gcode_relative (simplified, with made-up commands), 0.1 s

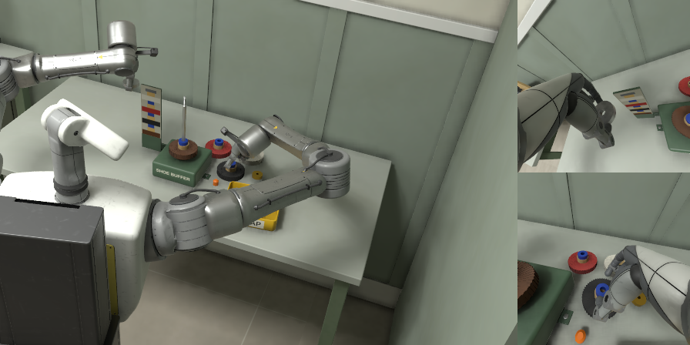R 700 -296 794, 17 43 -89, 93 -37 0, 30, tips 14 19 123, 16 83 124, 7 47 80, -10 44 71. L 704 28 1029, 0 0 -100, -98 -20 0, 26, tips 15 -20 122, 17 -77 124, 7 -49 68, -11 -47 60. Base. Camera -850 -347 1929, 80 -2 -60, 5 -99 10

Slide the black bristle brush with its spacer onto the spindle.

T1 G91 G1 X-0.5 Y0.0 Z-8.1 A0.0 B0.0 C0.0 S23.6
T1 M100 (thumb) 0.5 1.5 0.0
T1 M100 (index) 0.5 -1.5 0.0
T2 G91 G1 X0.0 Y0.0 Z0.0 A0.0 B0.0 C0.0 S11.7
